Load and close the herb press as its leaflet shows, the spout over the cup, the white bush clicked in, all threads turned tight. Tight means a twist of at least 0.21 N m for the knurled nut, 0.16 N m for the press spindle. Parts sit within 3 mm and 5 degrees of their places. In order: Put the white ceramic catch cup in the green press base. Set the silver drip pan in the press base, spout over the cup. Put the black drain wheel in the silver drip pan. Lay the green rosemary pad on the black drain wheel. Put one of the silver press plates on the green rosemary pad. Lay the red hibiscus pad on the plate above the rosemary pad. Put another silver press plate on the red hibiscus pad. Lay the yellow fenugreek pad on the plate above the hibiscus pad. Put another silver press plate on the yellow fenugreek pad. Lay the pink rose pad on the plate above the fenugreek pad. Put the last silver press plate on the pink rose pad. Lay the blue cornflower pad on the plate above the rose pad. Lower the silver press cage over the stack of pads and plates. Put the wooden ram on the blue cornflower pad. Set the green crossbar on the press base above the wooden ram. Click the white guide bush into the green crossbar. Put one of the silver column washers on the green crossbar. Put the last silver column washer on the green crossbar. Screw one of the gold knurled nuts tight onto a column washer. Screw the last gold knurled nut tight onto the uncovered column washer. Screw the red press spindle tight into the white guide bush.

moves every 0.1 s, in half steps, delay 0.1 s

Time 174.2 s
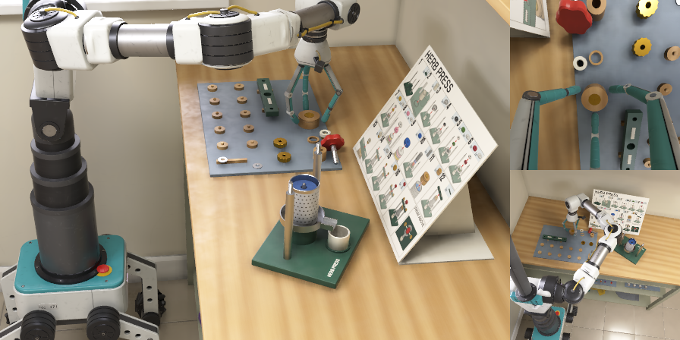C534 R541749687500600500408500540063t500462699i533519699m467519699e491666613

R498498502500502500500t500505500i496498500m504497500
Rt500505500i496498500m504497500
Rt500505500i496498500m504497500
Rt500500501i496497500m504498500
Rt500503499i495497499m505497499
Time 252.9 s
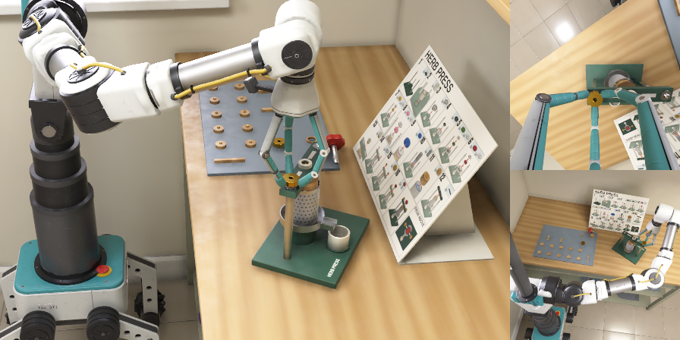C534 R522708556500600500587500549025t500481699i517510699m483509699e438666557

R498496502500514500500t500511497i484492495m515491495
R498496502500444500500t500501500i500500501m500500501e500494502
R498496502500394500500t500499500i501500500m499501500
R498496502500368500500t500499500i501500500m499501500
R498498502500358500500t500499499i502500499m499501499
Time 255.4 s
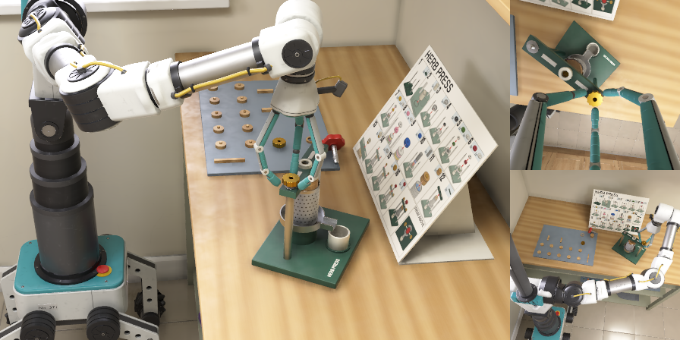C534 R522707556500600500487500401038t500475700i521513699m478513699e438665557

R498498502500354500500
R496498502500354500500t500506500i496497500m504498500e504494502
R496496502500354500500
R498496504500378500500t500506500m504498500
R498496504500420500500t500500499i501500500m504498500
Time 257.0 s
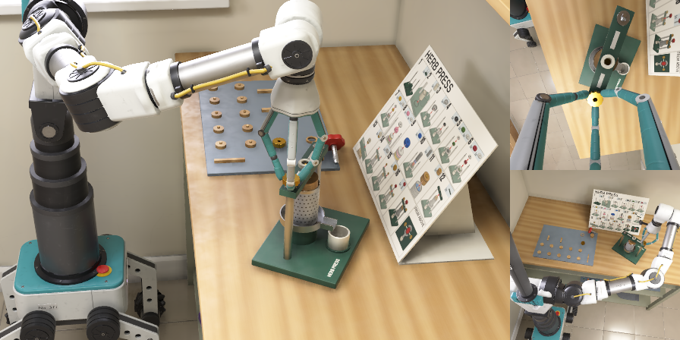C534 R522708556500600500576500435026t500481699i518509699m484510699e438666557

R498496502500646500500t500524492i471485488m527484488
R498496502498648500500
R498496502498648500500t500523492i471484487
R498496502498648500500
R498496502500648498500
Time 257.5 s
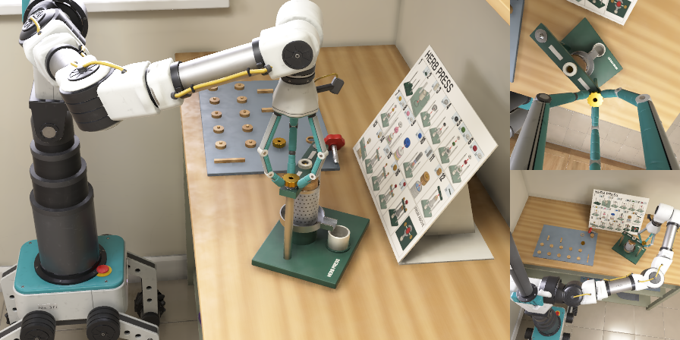C534 R522708556499600500473500404025t500481699i517509699m483510699e438666557

R498496502500648498500
R498496502500648500500e500494502
R498496502500648500500
R498496502500648500500
R496496502500648500500
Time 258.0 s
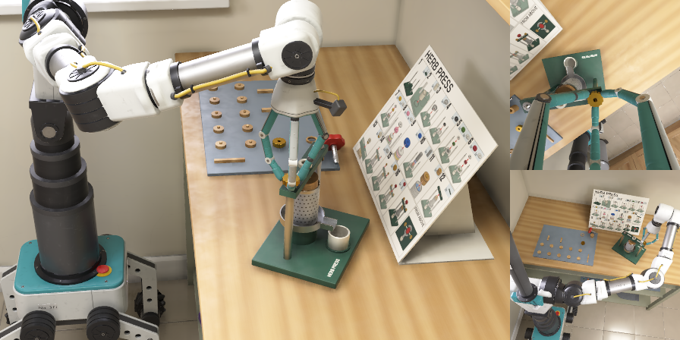C534 R522708556500600500407500464025t500481699i517510699m483510699e438665557

R496496502500648500500
R496496502500646500500
R496496502500646500500
R496496502500648500500i470484487m527483487
R496496504500648500500e506494502
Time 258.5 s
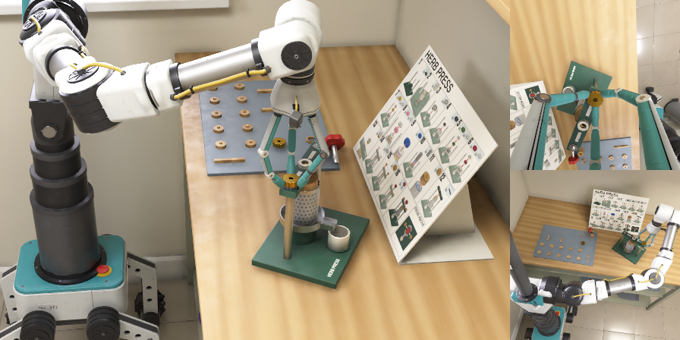C534 R522708556500600500421500562025t500481699i517510699m484510699e438666557

R498496504500648500500
R498496504500648500500
R498496504500648500500
R498496504500648500500
R498496504500648500500
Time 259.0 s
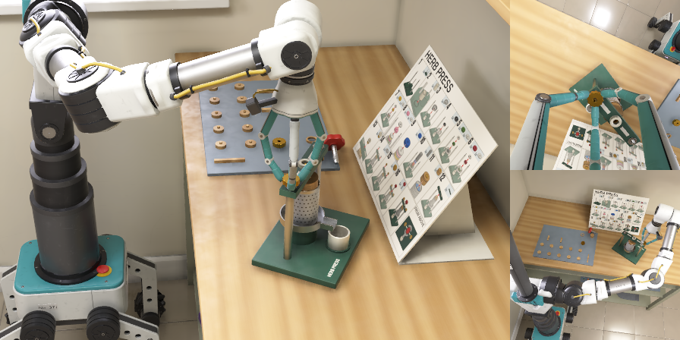C534 R522708556500600500524500597025t500481699i517510699m484510699e438666557

R498496504500648500500
R498496504500646500500e504494502
R498496504500640500500
R498496502500602500500
R498496502500550500500t500517495i477489491m521487491
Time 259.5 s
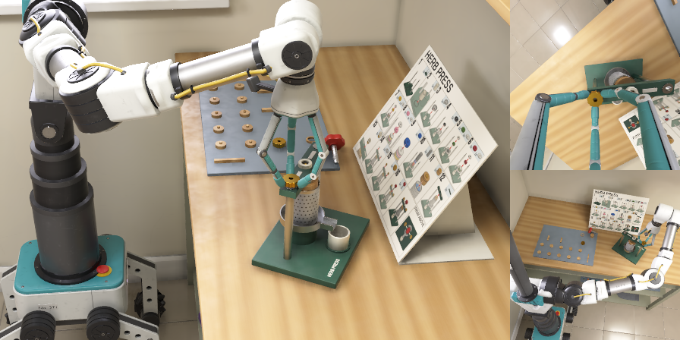C534 R522708556500600500595500532025t500481699i517509699m483510699e438665557

R498496502500478500500t500506499i492496498m507495498
R498496504500420500500t500499500i501500500m499500500
R498496502500382500500t500499500i501500500m499501500
R498496502500366500500t500499500i502500500m499502500
R498496502500362500500t500499500i502500500m499502500
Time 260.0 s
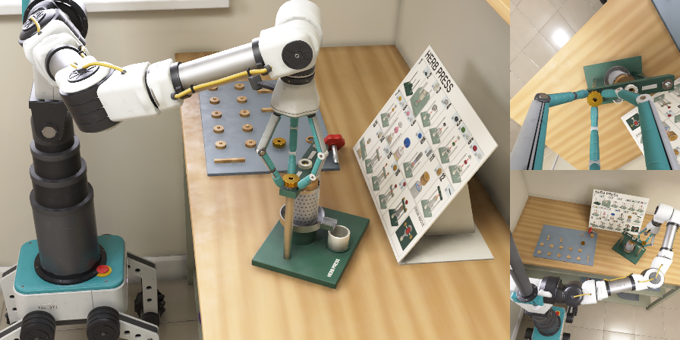C534 R522708556500600500581500559030t500478699i519511699m481510699e438666557

R496496504500360500500t500498500i502501500e498500500
R496498502500358500500t500498499
R496498502500358500500i501501500
R498498502500358500500t500499500i501501500m499501500
R498496502500358500500t500499501m498501500
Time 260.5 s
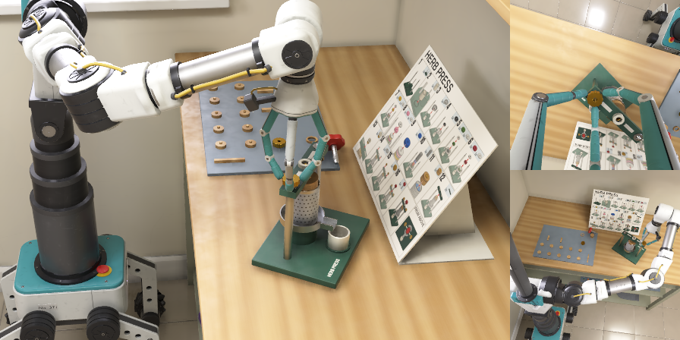C534 R522708556500600500505500600034t500476699i521512699m480512699e438666557

R498496504500358500500t500499501e500496502
R496496504500358500500
R498496504500358500500
R498496502500358500500
R498496502500358500500
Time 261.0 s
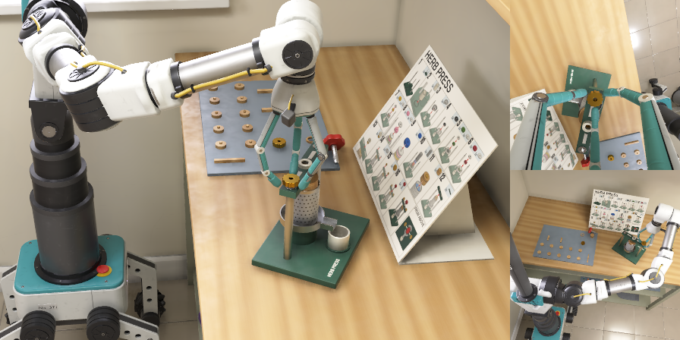C534 R522708556500600500419500558037t500475700i522512700m478513699e438665557

R496498502500358500500
R496498502500358500500
R496498502500358500500e496500500
R498496502502358500500
R498496502502358500500
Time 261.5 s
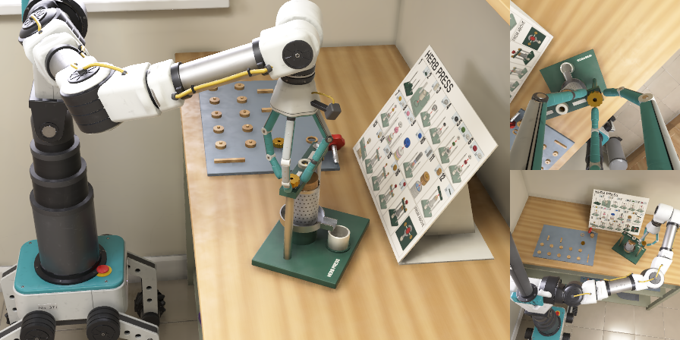C534 R522708556500600500411499454037t500475700i522512700m478513699e438666557

R498498502500358500500
R498498504500358500500
R496496504500358500500
R496496504500358500500t500503500i498499500m502499500e500494502
R496496502500358500500t500505500i496497500m504498500
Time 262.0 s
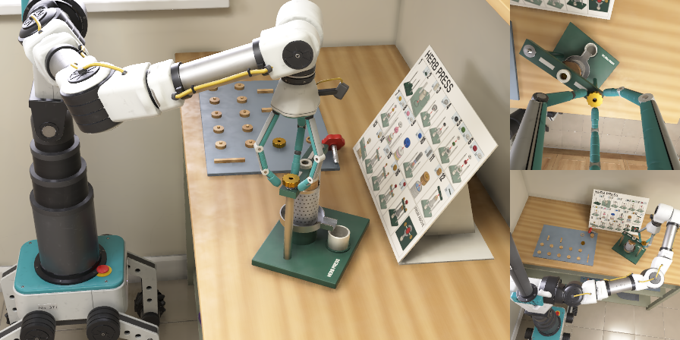C534 R522708556500600500481500402037t500475700i522512700m478513699e438666557

R498496502502366500500t500505500i496497500
R498496502502402500500t500505500i496497500m504498500
Rt500500499i499500500m504498500
Rt500506498i493496498m507497498
Rt500515495i482489493m517491494
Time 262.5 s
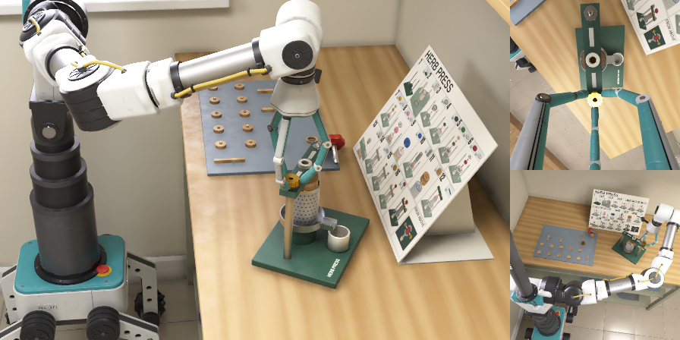C534 R522708556500600500557500418029t500479700i518511700m481511700e438665557

Rt500521493i474484489m525486490
Rm525487490
R498496502500522498500t500520493i475484489m526486489
R498496502498560498500t500521493i475483489
R498496502498598500500i474483488m526485489
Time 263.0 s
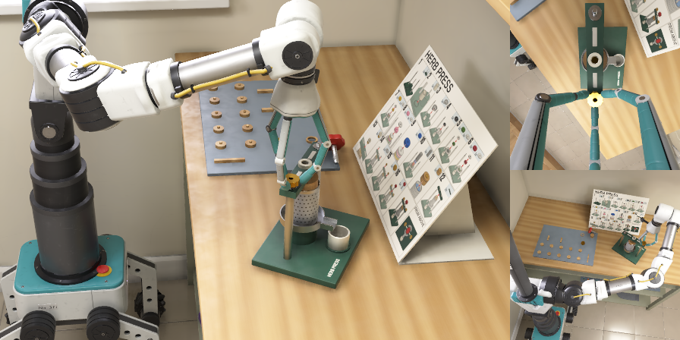C534 R522708556500600500557501418026t500481699i517510699m483510699e438665557

R498496502500620500500i472484488
R498496502500628500500t500522492i471484487m526484488
R498496502500632500500i471484487m527483488
R498496502500632500500e502494502
R498496502500632500500
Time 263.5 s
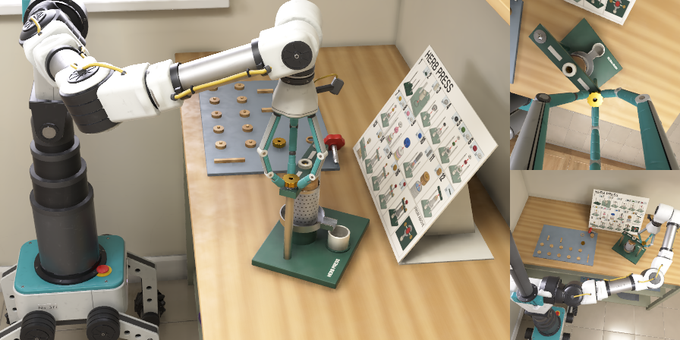C534 R522708556500600500483500401026t500481698i517509699m484510699e438666557

R498496502500632500500
R498496502500632500500
R498496502500634500500
R496496502498634500500
R496496502498634500500
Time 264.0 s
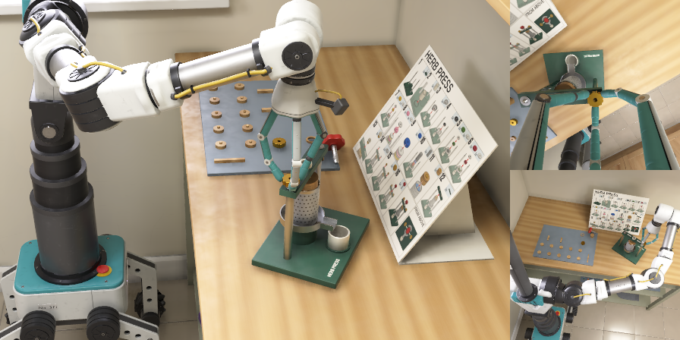C534 R522708556500600500411500455025t500481698i517510699m483510699e438666557

R496496502500632500500
R496496502500632500500e500498500
R496496502500632500500
R496496502500634500500
R496496504500634500500
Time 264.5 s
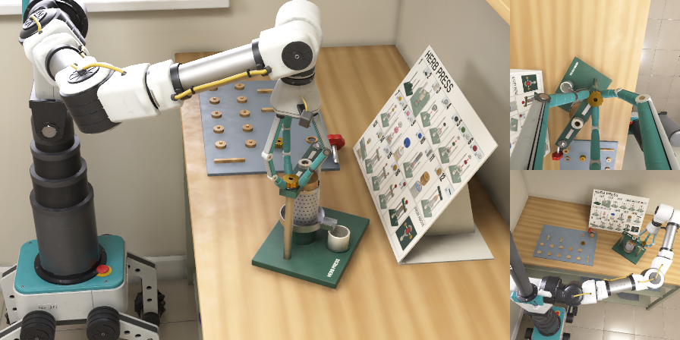C534 R522708556500600500415500553025t500481698i517510699m483510699e438666557

R498496504500618500500
R498496504500588500500
R498496504500562500500
R498496504500546500500
R496496504500540500500
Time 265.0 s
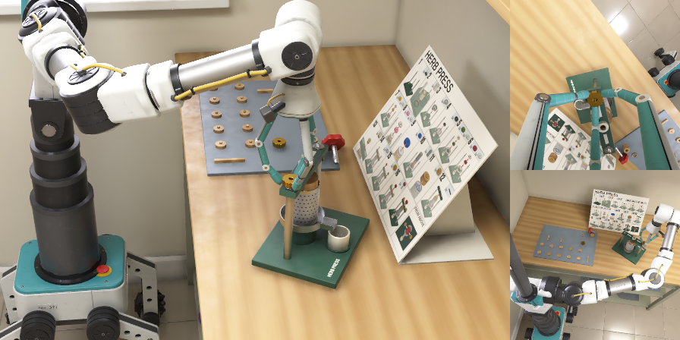C534 R522708556500600500465500594025t500481698i517509699m484510699e438666557

R496496504500538500500
R496496502500538500500t500522493i470484487m526482488e500494502
R498496502500538500500
R498496504500538500500
R498496504500538500500
